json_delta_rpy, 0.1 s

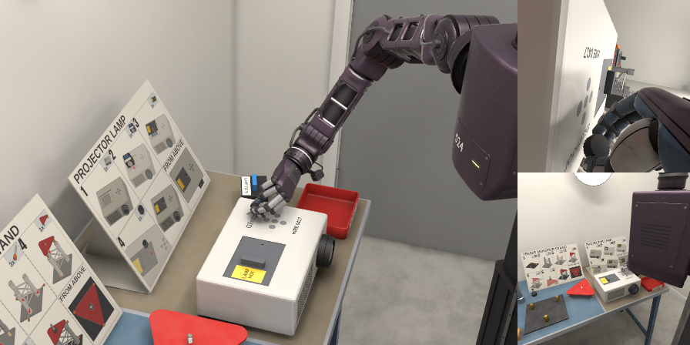R 368 -378 931, 83 -1 -56, 9 99 11, 19, tips 13 23 104, 20 55 105, 5 55 105, -9 36 47, -18 35 43. Base. Camera 641 911 1926, -17 -81 -57, -98 19 2

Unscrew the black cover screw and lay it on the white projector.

{"arm": {"position": {"x": 0.3, "y": -0.1, "z": -1.2}, "rotation": {"roll": 0.2, "pitch": 0.0, "yaw": 0.1}, "grip": 0.05}}
